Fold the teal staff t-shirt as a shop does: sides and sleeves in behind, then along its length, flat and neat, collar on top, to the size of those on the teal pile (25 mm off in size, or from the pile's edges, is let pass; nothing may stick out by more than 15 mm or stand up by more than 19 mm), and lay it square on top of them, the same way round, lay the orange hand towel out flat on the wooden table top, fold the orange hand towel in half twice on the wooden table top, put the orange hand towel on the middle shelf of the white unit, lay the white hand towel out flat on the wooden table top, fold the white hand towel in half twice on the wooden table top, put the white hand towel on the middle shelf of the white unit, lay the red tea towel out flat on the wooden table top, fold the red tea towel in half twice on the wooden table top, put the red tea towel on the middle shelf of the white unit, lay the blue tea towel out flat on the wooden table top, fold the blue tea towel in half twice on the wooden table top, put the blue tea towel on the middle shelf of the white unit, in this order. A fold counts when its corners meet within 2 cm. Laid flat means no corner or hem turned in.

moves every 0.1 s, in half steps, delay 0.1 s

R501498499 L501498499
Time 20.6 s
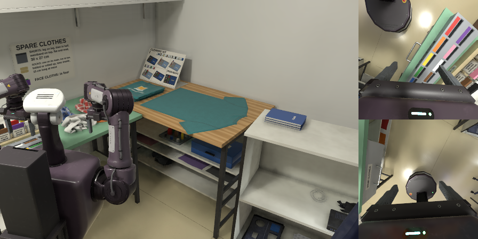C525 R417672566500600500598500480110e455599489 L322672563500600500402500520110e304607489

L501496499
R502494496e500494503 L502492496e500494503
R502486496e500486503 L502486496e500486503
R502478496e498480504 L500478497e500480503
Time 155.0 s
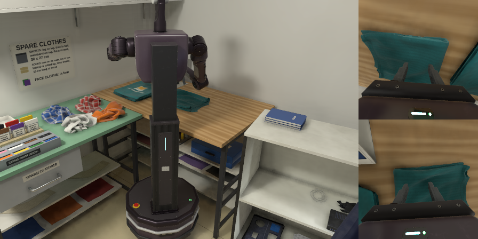C525 R511690809527596504577481439053e541658730 L485690776527596504423519561053e400616741

R453500526490502504500 L454500527490502504500
R466498516494502502500 L466500519493500504500e501478507
R484498506 L484500509497500503500e504480507
hold
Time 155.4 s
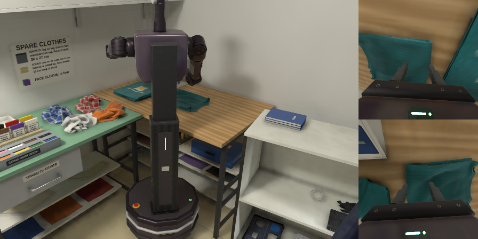C525 R503691813525597498577479439056e533654736 L477691781525597499423521560056e399612742

hold
L500498497
hold
hold
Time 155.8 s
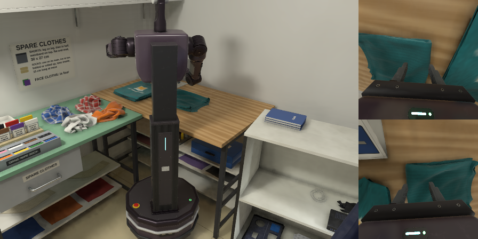C525 R503691813525597499577479439056e533654736 L477691781525597499423520561056e399612742

hold
R501500499
hold
hold
R500498497
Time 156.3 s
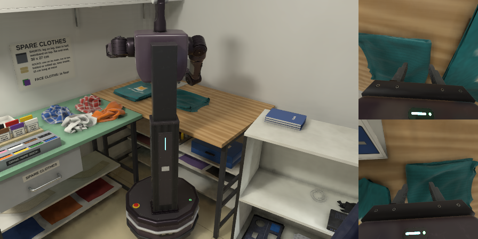C525 R503691813525597499577479439056e533654736 L477691781525597499423520561056e399612742

hold
R499504499 L497504497
R497512500501500501500 L494514500
R494524502503500503497 L491526502501500501497
R491534505503500503500 L488534505503500503500
R491538505503500503500 L488538505504502504500
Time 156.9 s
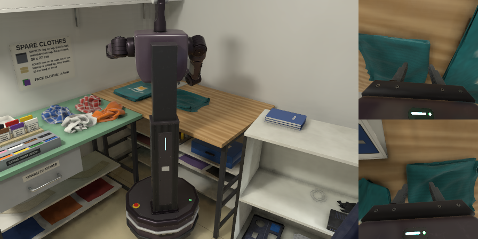C525 R502696814523597500577481439056e532655735 L476696782524597500423519561056e399614742

R493536504504500504500 L490536504504502504500
R496532501504500504495 L496532501503500503500
R499528499 L499528499503500503497
R500526497 L500526497
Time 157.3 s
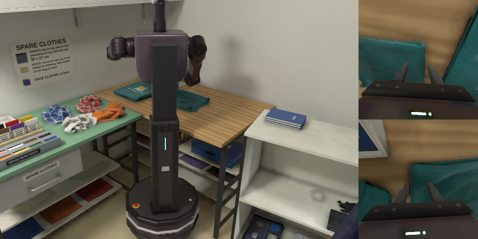C525 R501704815521598501577484439050e530656734 L474704783521598501423516562050e401617741

R500524497 L499526499
R499522499 L499524499
R499520499 L499520499
R500518497 L500518497
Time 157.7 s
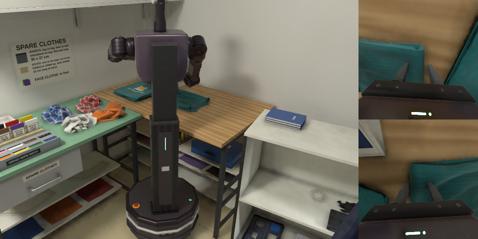C525 R501710815521598501577484439050e530656733 L474709783521598502423515562050e402619741

R500516497 L500516497
R501512499 L500512497
R501506499 L500506497
R502502496499502499494 L500504497499500499494
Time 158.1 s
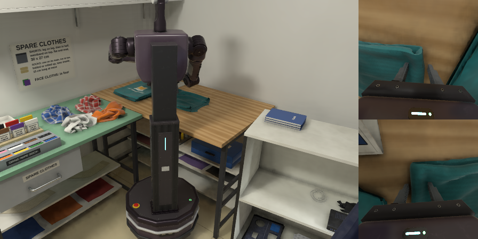C525 R501712815521598501577484439050e529656733 L474712783521598502423515562050e403621740

R503500495496502496500 L503502495496500496500
R504500496495500494488 L506500495495500494488
R506500495495500494500 L505498493496500493500
R506500492495500494482 L505500493495500491490
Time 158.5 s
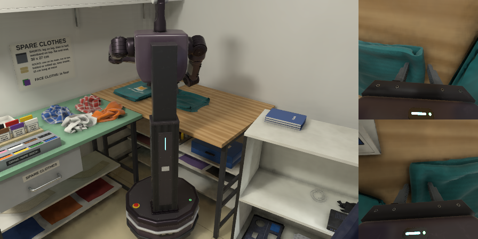C525 R502713815525597498576479439038e529655735 L475713782525597498424521561038e403622740

R506500492496500493500 L503500495493500493500
R507498493495500491492 L505500493495500494494
R507500493493500493500 L506500492495500494500
R505498493495500494494 L505500493495500494493
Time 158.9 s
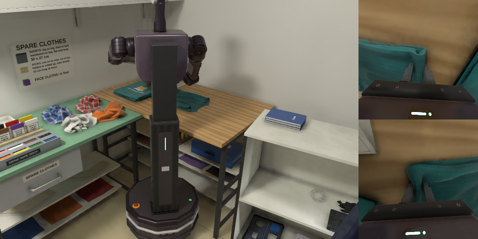C525 R503713814530595494575472440025e528653737 L476713781530595494425528560025e402622739

R506500492495500494500 L505500493495500494500
R507500493493500493490 L506498492495500491490
R508500491494500490490 L506498492494500490490
R506500492495500491493 L505500493492500491494
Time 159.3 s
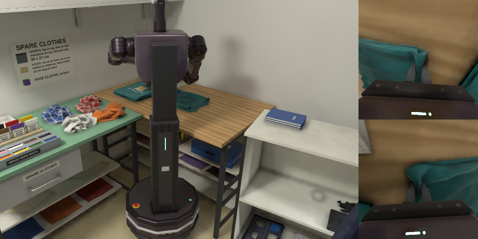C525 R504713813535593490573466441014e528652739 L478712780535593491427534559011e402623739

R504500496496500496493 L503502495496500496494
R502502496497500500494
R500504497500500500494
R500504497500500500494
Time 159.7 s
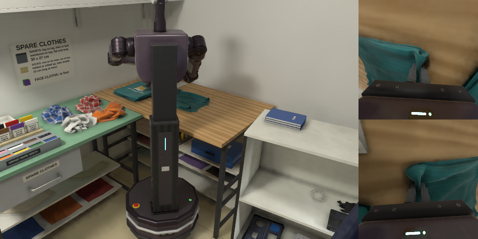C525 R505712812538592488572462442011e527651740 L478712780538592488428538558008e402624739

hold
hold
R499496496504498504500 L499496496502500506500
R500486494506500510500 L500486494505500509500
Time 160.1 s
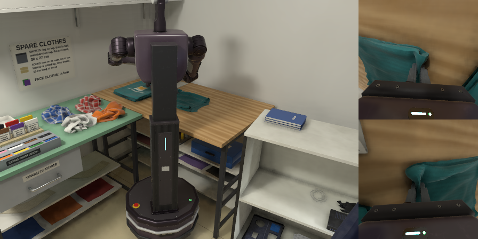C525 R505712812538592489573463442010e528652739 L478712780537592489427536558008e402624739

R503476495510500515500 L502474493509500513500e502480511
R503464495513500518500 L503464495513500518500e503474513
R503456495515500516500 L503458495516502518500e506474513
R503454497515502516500 L503454495515502516500e509472513
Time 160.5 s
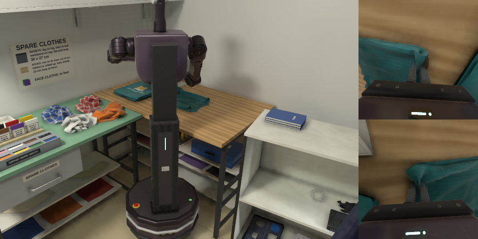C525 R506704811524597499576480439010e533657733 L479704779525597499424520562008e401619741

R501454499515502516500 L500454497513500518500e513470515
R501454499515500516500 L499452499513500518500e517468517
R501450499513500515500 L499450499515502516500e516458518
R501446499513504515500 L499446501513504515500e517444519
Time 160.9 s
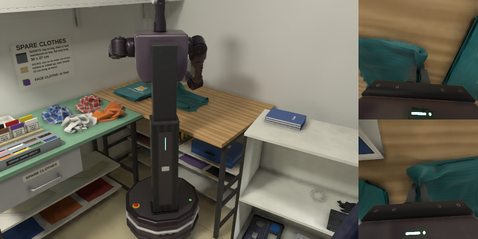C525 R506695811513599508577494437010e536660727 L479694779514599508423506563008e404611744

R499444501515506514500 L497444503513504515500e520428520
R497442503513504512500 L496442504515506514500e523420517
R497438505513504512500 L492438509513506512500e519416512
R497438505513506512500 L491436511513504512500e521414505
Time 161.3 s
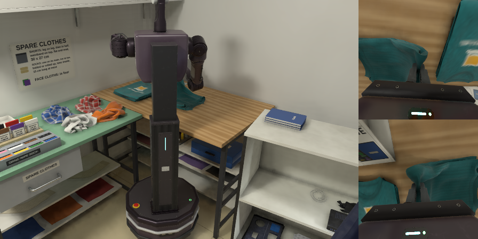C525 R506682812504598518575509434010e536661725 L478682780504598518425491566008e408594747

R498436507513506512500 L489436512513504512500e521414500
R498434507513506512500 L491436514512506513500e527412495
R495434507513506512500 L489436515512506513500e526420490
R497434508513506512500 L491434514513506512500e522428486
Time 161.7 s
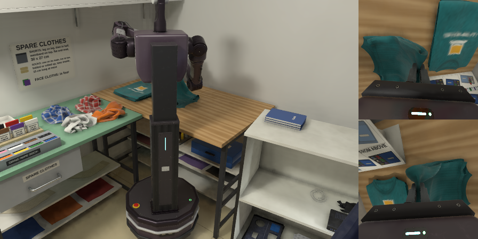C525 R505668814496596528570523433009e534660726 L476668784496596528430478567008e413575746

R498436510512508511500 L489434515512508511500e517432483
R497436508509510508500 L489436515509510510500e515434478
R497434511509510508500 L489436518508510509500e513436475
R497434511509510508500 L488434519508510509500e506448476
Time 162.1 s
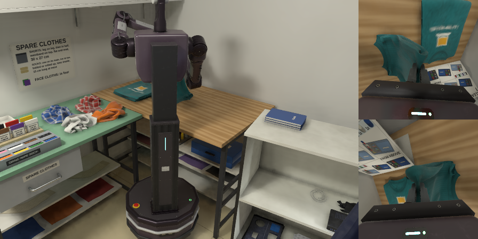C525 R505652818490593537563534430009e533658730 L474652789490593536437466570008e416560742

R497434511509510508500 L488434519511510509500e506454476
R498436510511510509500 L487434522511510509500e509450471
R498436510509510510500 L487436522509510508500e509454471
R498438507508510509500 L486438523508510509500
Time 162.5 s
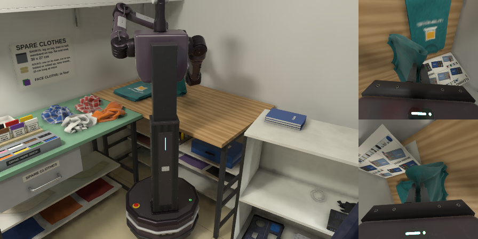C525 R505640820487590543556542428009e532654736 L471640793488590543444458572008e418549735

R498442507511512509500 L486442526509512510500
R498446507511516509500 L484446527511514512500
R498448504511518512500 L484448530511518512500
R499448501510520515500 L484448533512520513500
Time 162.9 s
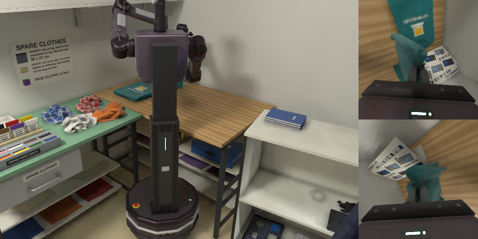C525 R505628822486585551544551426009e533651741 L468628800486585550456449574008e417544731

R499450501510520515500 L481450536512520513500
R500454500511520512500 L481456536510520515500e497484484
R500464500509516510500 L484466530509518510500e499488487
R500476500505512509500 L489474521507512507500e498494494
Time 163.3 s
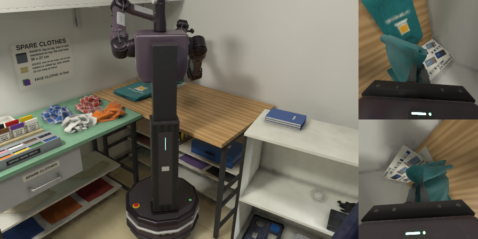C525 R505618823486579559527561425009e535648744 L465618809486579559474439575008e416540727

R499486499504508504500 L492486509504506504500
hold
R499498496500500500500
hold
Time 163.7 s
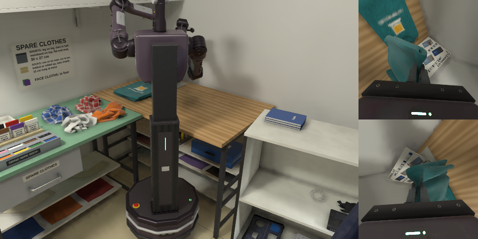C525 R505617823486579560524562425009e536647745 L464617810486578560476438575008e416540727

hold
hold
L499496496
R497496497
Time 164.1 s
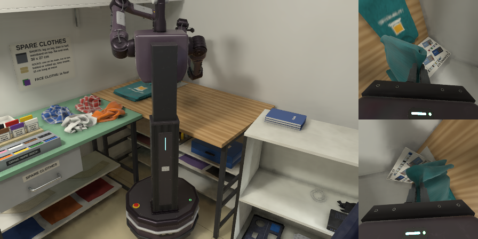C525 R505617823486579560524562425009e536647745 L464617810486578560476438575008e416540727

L499498496
hold
hold
hold
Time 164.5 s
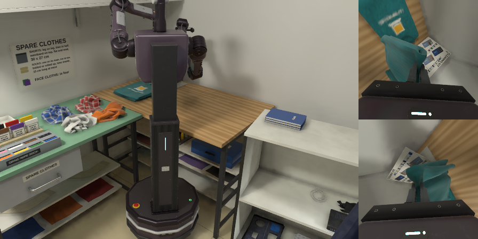C525 R505617823486579560524562425009e536647745 L464617809486578560476438575008e416540727

hold
hold
hold
hold
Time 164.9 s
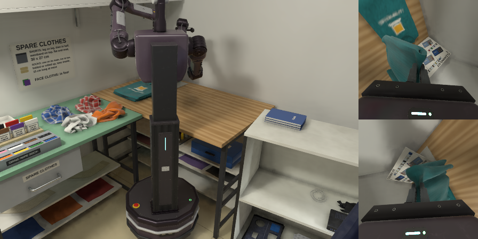C525 R505617823486579560524562425009e536647745 L464617809486578560476438575008e416540727

hold
hold
hold
hold
R496498501501504501500 L492498509501504501500
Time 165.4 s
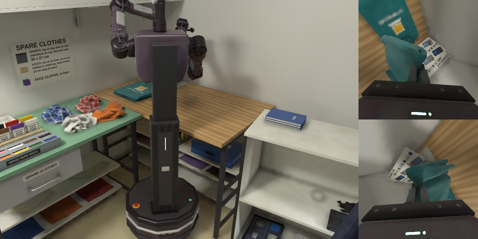C525 R505617823486579560524562425009e536647745 L464617810486578561476438575008e416540727

R493498507504510504500 L487498525503510503500
R488498513505514506500 L479498540505514506500
R485498516507518507500 L476498551507518507500
R482498519507520507500 L477498555507520507500e488512508
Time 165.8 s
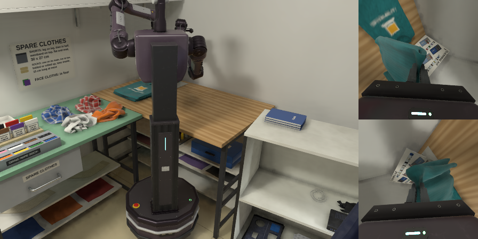C525 R502617826490576565512565425009e537646746 L460617820490576564488435575008e413542728

R481500517507520507500 L477498555507520507500e490512509
R481500514507520507500 L476498554507520507500e488514511
R479498516509520508500 L477498552508520506500e489518512
R478498517507520507500 L480498553508520506500e491520514
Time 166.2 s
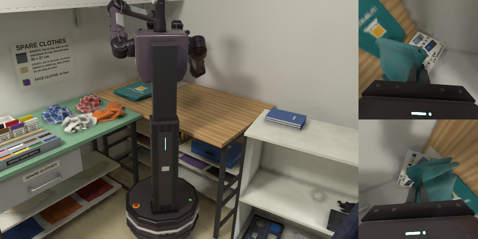C525 R498618831496572569497569428009e541643749 L455617833496572569502431572008e411544730

R478498517507520507500 L481500554507522507500e493520517
R476498516505520506500 L481500554507522507500e490526519
R476500516505522503500 L483498553507522505500e480538523
R475500517505522503500 L481500551505522503500e477544526
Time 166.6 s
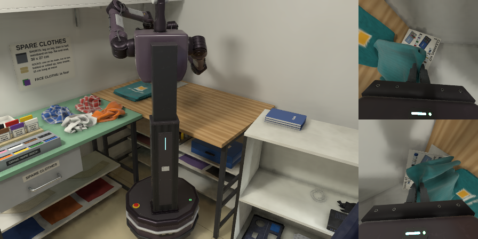C525 R493618835506569572483572433009e543637753 L452618845505569572517429568008e408549734

R472500517504522504500 L481500551504522502500e480548526
R471500515504522504500 L484500551504522502500
R472500514505522503500 L486500550505522503500
R472500514505522503500 L488500550505524503500
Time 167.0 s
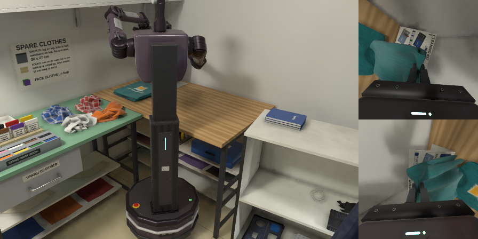C525 R487619839515567572472573438009e541629759 L449618856514568572528427563008e405557738

R471500515505522503500 L488500550505524503500e514552528
R469500517503522503500 L488502550505522503500
R471500515503520503500 L490502549504520502500
R475500511504516502500 L493500538504518502500
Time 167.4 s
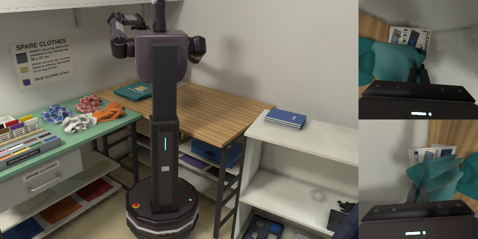C525 R480619844526566570460574445008e534621763 L446619868526566570540426555007e410567743

R484500506504512502500 L497498524504512502500
R492496499 L499498508504506502500
R499496496501502501500
hold
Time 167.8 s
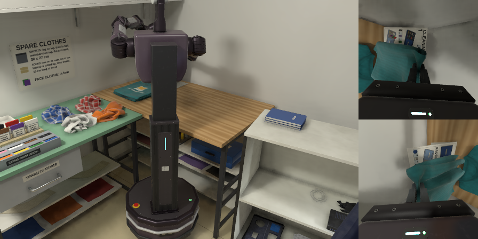C525 R478620845529565570457574449008e530619764 L446619872529565570544426551007e413571745

hold
L499498496
hold
R502498496
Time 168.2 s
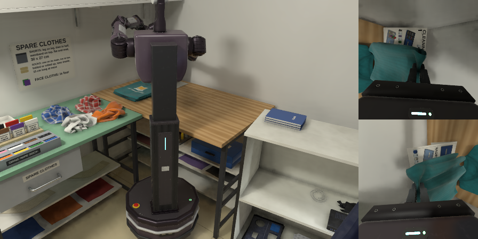C525 R478620845529565570457574449008e530619764 L446619872529565570543426551007e413571745

hold
R502498496
R503498497
hold
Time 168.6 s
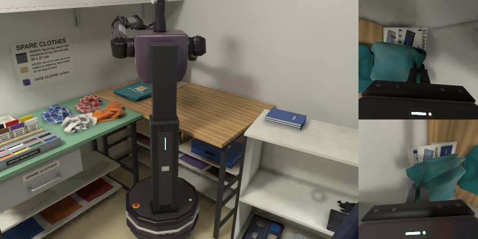C525 R478620845529565570457574449008e530619764 L446619872529565570543426551007e413571745

hold
hold
hold
hold
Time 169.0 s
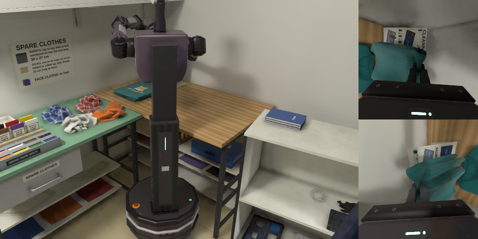C525 R478620845529565570457574449008e530619764 L446619872529565570543426551007e413571745

hold
hold
hold
hold
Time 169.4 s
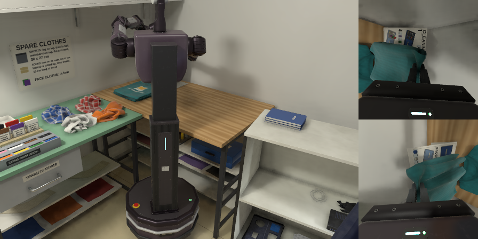C525 R478620845529565570457574449008e531619764 L446619872529565570543426551007e413571745

hold
hold
hold
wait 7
R500508494 L500508494
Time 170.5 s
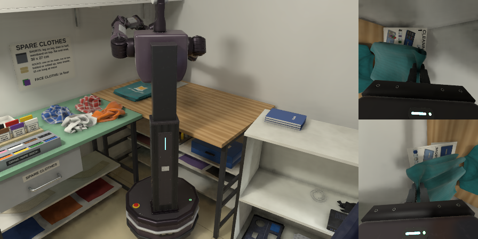C525 R478620845529565570457574449008e531619764 L446619872529565570543426551007e413571745

R502520493 L502520493
R505532493 L503534492
R506538495 L503542492
R505540493 L502542490
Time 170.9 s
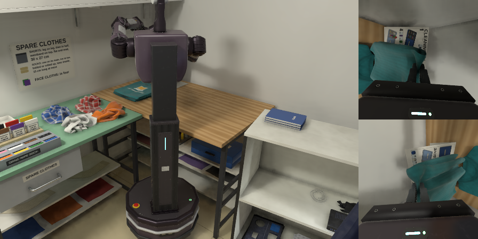C525 R479627844529565570457574449008e532622763 L447626872529565570543426551007e412574746

R502540493 L501538492
R499536493 L498536491
R496534490 L494532490
R494530487 L491532484
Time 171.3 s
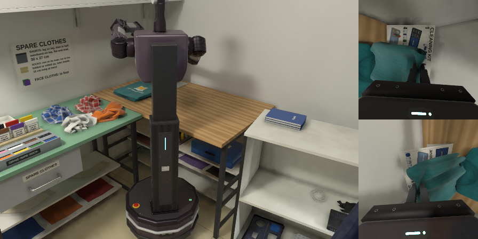C525 R479634844529565570457574449008e533626761 L446634871529565570543426551007e410577746

R490528482 L488530481
R487526479 L487526479
R486524478 L486524478
R484520476 L483520478
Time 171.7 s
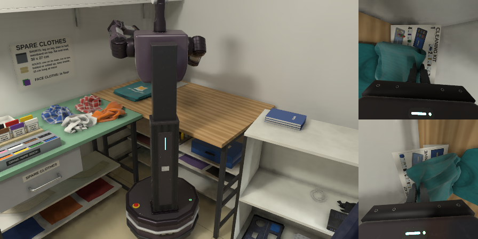C525 R476642840529565570457574449008e533628760 L443641867529565570543426551007e404578745

R482516473 L480518475
R478514472499500501500 L479514470
R476512470 L478512469499500501500
R476512467499500501500 L476512467
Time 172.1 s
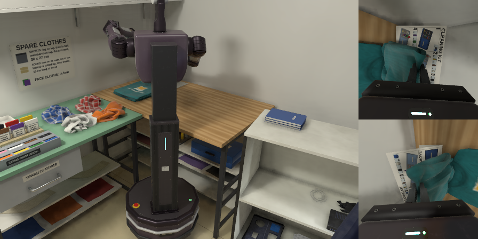C525 R472645835529566570457574449008e532628760 L439645862529565570543426551007e396577742

R479512468 L475514466
R479514468 L475516469499500501500
R476516467499500501500 L476516470
R476518470 L478518469e469520490
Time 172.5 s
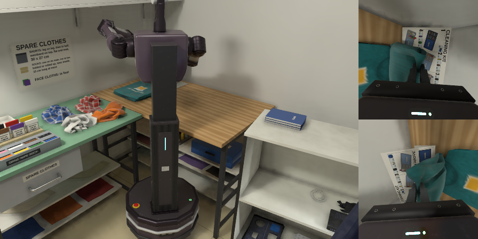C525 R466649829529566569456574448008e530628760 L434648856529566569544427552007e389576739

R478520469 L478520469e468524488
R479520468 L476522470499500501500e474520489
R478522469499500501500 L479522470
R479524470 L479524470500500503500
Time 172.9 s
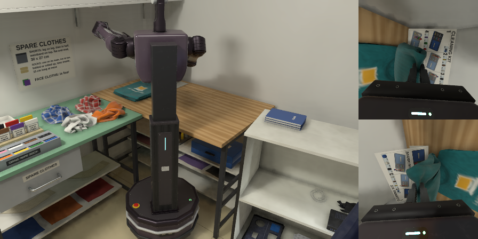C525 R460654822528567569456573447008e526629759 L428654849528567569544427553007e381579735

R482524471 L479524470
R486518475500500503500 L483518475
R490512482 L488514481
R496506490
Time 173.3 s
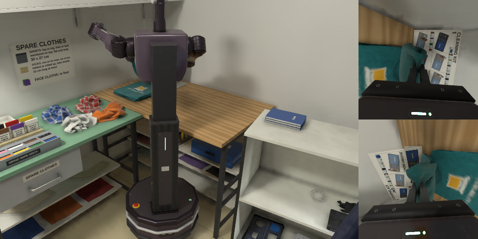C525 R456659817528567569455572447008e524630758 L424658844528567569545428553007e377580731

L500500497
R503498497
hold
hold
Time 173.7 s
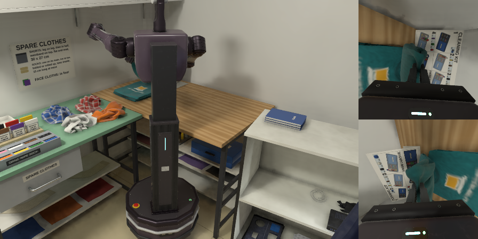C525 R456659817528568568455572447008e524630758 L423659844528567569545428553007e377581731

hold
L504496499
hold
R506496498
hold
